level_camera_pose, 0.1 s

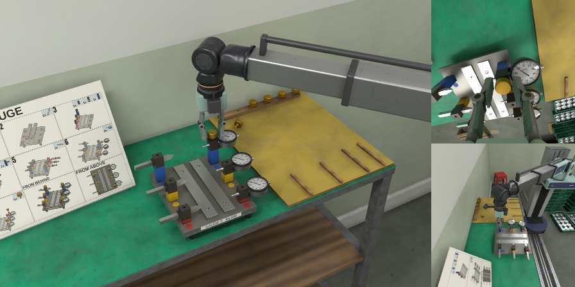R -30 781 1087, 0 100 0, 98 0 20, 33. Base. Camera 926, -2 60 80, 100 3 0
R493695522500600500598500520033 B500500500

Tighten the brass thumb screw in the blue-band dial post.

R493695522500600500563500578033
